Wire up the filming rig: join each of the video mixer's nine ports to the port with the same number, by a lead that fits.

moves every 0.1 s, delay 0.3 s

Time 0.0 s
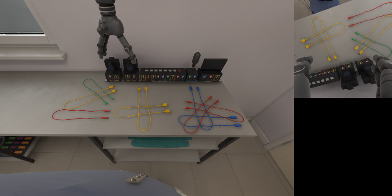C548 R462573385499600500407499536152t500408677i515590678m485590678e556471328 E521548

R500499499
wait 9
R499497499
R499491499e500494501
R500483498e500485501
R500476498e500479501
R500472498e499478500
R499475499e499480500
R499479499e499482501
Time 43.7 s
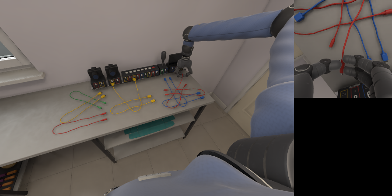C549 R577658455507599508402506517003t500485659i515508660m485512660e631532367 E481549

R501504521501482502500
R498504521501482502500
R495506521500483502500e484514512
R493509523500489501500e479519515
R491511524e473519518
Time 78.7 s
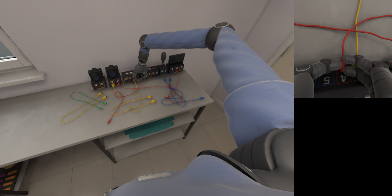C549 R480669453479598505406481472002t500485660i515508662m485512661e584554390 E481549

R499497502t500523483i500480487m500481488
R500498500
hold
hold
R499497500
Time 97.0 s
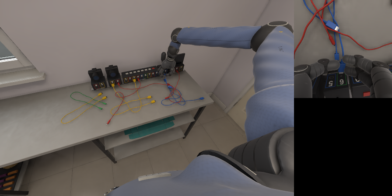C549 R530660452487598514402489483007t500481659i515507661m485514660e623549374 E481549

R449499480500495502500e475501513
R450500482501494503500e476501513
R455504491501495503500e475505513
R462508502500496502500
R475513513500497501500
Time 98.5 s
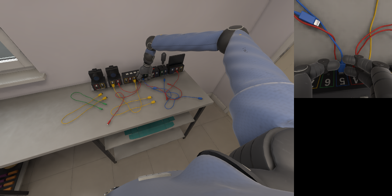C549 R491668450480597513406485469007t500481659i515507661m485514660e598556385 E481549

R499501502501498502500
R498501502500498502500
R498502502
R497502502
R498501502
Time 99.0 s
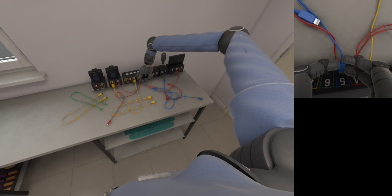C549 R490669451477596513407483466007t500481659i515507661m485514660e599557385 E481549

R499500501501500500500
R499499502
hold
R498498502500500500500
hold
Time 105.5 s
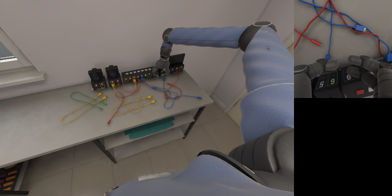C549 R532662459494599515400493506021t500478658i515521660m485521660e616551378 E481549

R507504502
hold
hold
R499498498500500500500
R499507498
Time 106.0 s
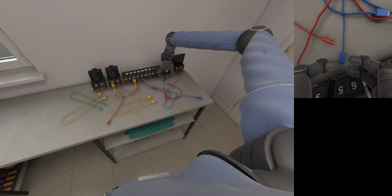C549 R540669462499599514401497517021t500478658i515521660m485521660e616554377 E481549

R499521497500501500500
R499527497
R499520498
R499511498
hold
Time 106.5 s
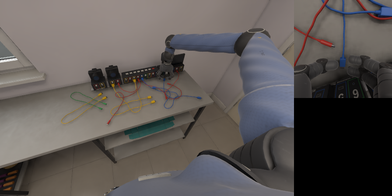C549 R540676462499599514402497518021t500478658i515521660m485521660e615558378 E481549

R499499498
hold
Ri500501501
R499499499t500504500i500496501m500495500
hold
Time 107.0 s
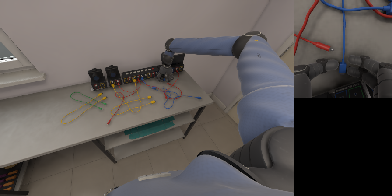C549 R540679462499599514402496518020t500478658i515520659m485521660e615559378 E481549

Rt500504500i500496501
Rt500504500i500496501m500495500
Rt500498500i500496501m500501500
Ri500496501m500501500
Ri500496501
Ri500496500
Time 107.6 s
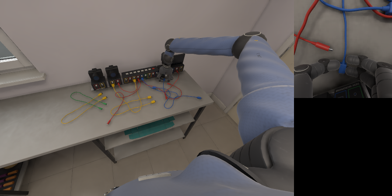C549 R540679462499599514402496518011t500482659i515514660m485517660e615559378 E481549

Ri500496501
Ri500496501
Ri500496501
Ri500496500
Ri500495500
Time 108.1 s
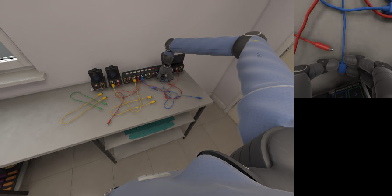C549 R540679462499599514402496518012t500479659i515508660m485518660e615559378 E481549

Rt500504499i500499499m500498499
Rt500507497i500497498m500495498
Rt500510496i500496497m500493497
R499497499
R499495499
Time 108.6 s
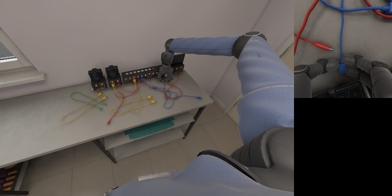C549 R540679462499599514402497518010t500480658i515507659m485517660e615559378 E481549

R502489498501499500500t500506497i500495498m500494498
R506481496501496501500t500505497i500496498m500495498
R510477494501491502500t500506498i500495498
R514476492501486503500
R515478492501483504500t500506497
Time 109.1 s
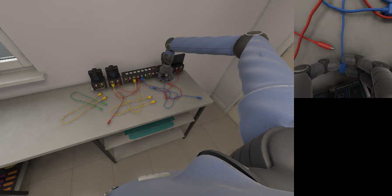C549 R541675461498599515401496515008t500482658i515508660m485516660e618558377 E481549

R516478493500481505500t500507497i500493497m500494498
R514482499500481505500t500508496
R509489509500481505500i500492496
R501498518500485504500t500509495m500493497e492499506
R495507523500491503500
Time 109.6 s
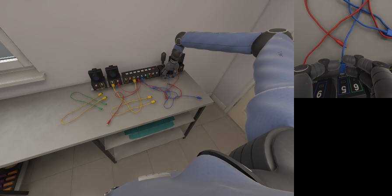C549 R549665459486598514402489484007t500482659i515508661m485516660e631553369 E481549

R492509521500496501500
R494508513
R497504506
hold
hold
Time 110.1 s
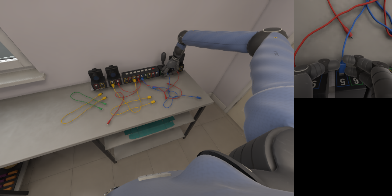C549 R547668469480597511406484469007t500482659i515508661m485515660e625554373 E481549

hold
hold
hold
hold
hold
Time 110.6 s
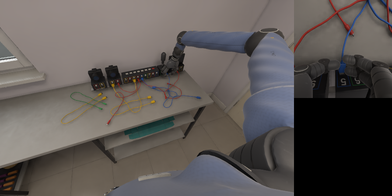C549 R547668470480597511406485469007t500482659i515508661m485515660e624555373 E481549

hold
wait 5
R498500500500499503500e500509501
R497502502500499505500e501511500
R498503503500499504500
R497500504
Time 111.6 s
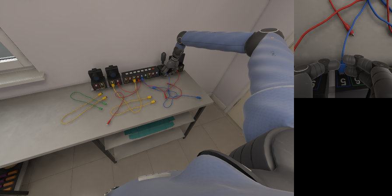C549 R547668470479597511407483468007t500482659i515508661m485515660e624555373 E481549

R497501502
hold
R499499501
R499498502
R498498502
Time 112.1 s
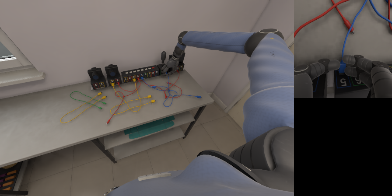C549 R546668472475596511408480468007t500482659i515508661m485515660e624555373 E481549

hold
hold
hold
R499497501t500511494i500490494m500492496
R499497502t500517489i500485490m500487493
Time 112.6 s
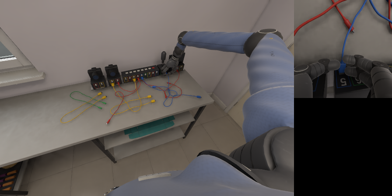C549 R546668472475596511408480468007t500482659i515508661m485515660e623555374 E481549

Rt500522485i500480487m500483490
Rt500523485m500482490
R498497502
R498497503
R497497505i500480486m500481490
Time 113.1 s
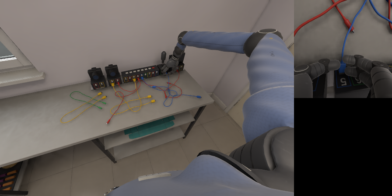C549 R546668472475596511408480468006t500482659i515507662m485515660e623555374 E481549

R497497506
R496497508
R496497509
R496497508
R497497505
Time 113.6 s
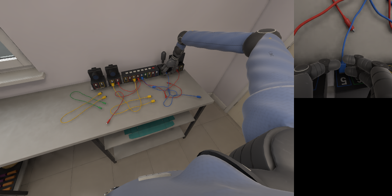C549 R545668474475596511408480468006t500483659i515508662m485515660e622555375 E481549

R498497504
R498497502
R499498501
R499498500
hold
hold
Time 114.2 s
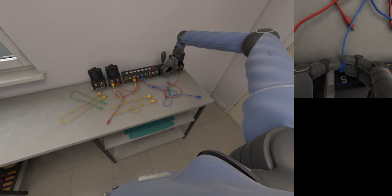C549 R545668474475596511408480468006t500483660i515508662m485515660e622555375 E481549

Rt500521486i500482488m500483490
Rt500512492i500493493m500491495
Rt500501498i500506498m500500499
Rt500497499i500511498m500504499
Ri500511499m500504500
Rt500496500
Rt500498500i500503500
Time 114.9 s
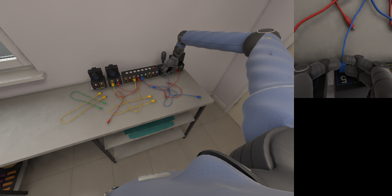C549 R546668474475596511408480468008t500483659i515510660m485516660e622555374 E481549

Rm500500501
Rt500501500i500499500m500499500
Rt500501500
hold
hold
R499495497
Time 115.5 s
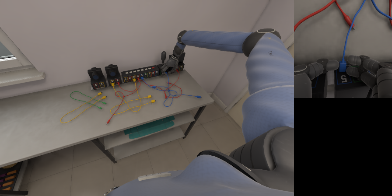C549 R545668474475596511408480468016t500480658i515519660m485518660e622555374 E481549

R500490496
R502484491500495499500
R505479484499487497500
R504479474498478495500
R500481464498468493500
R491488458498463491500e489481506
